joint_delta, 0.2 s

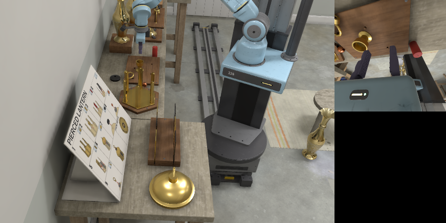R joints 86 48 32 94 -48 55 -170, 287 -506 103, 0 0 -100, -90 -44 0, 46. Torso joints 495. Base. Camera 1686 245 986, -71 -30 -63, -43 90 6

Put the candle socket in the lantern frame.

R472500507494495511495500 B500500500
